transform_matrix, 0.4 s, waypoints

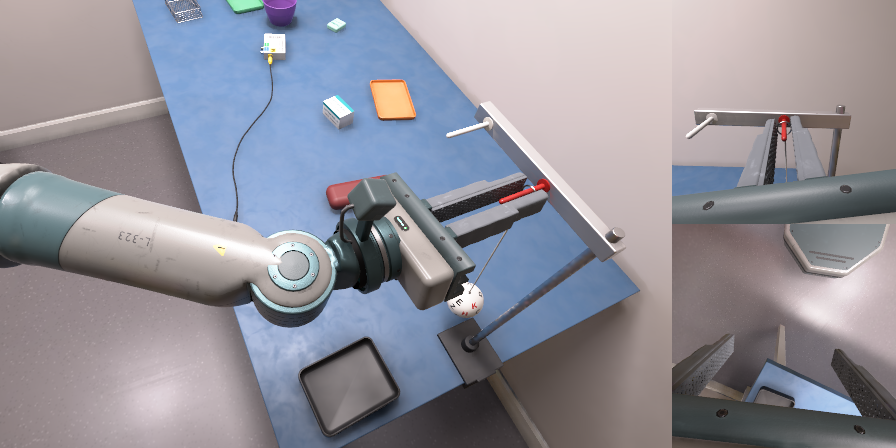R 473 -223 219, 0 0 -100, 0 100 0, 128. L 942 -239 376, 94 -34 -1, -33 -93 18, 19. Camera 613 -263 689, 42 34 -84, 72 -69 7
right matrix: -1.000 0.001 -0.003 0.473 0.001 1.000 0.001 -0.223 0.003 0.001 -1.000 0.219; gripper: 0.128
left matrix: 0.066 -0.329 0.942 0.942 0.165 -0.928 -0.335 -0.239 0.984 0.177 -0.007 0.376; gripper: 0.019

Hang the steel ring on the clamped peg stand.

right matrix: -1.000 0.002 -0.002 0.473 0.002 1.000 0.000 -0.223 0.002 0.000 -1.000 0.219
left matrix: 0.065 -0.329 0.942 0.942 0.165 -0.928 -0.335 -0.238 0.984 0.177 -0.006 0.376; gripper: 0.042
